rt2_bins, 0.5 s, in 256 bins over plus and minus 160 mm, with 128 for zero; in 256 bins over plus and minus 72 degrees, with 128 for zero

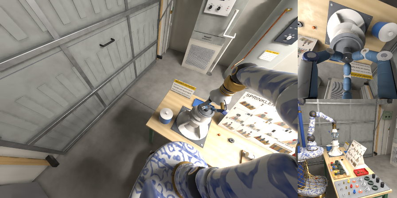R 420 59 993, 2 3 -100, 24 97 3, 23, tips 0 -19 133, 17 10 132, -17 10 132. Base. Camera 0 190 1483, 48 31 -82, 54 -84 0

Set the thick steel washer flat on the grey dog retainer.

0 128 128 119 128 128 128 240 128 128 128 128 128 128 128 128 128 128 128 128
